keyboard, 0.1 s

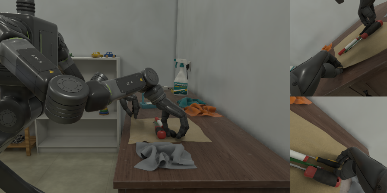R 106 288 814, 0 100 0, 100 0 -2, 23, tips 14 30 125, 21 68 126, 3 67 126, -12 61 121, -27 63 109. L -50 285 1043, 31 95 1, -95 31 -3, 0, tips 15 -42 125, 22 -55 127, 3 -48 126, -13 -47 122, -27 -49 110. Base. Camera 1108, 0 18 98, 100 -1 0

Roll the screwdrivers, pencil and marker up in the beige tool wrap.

R> z3
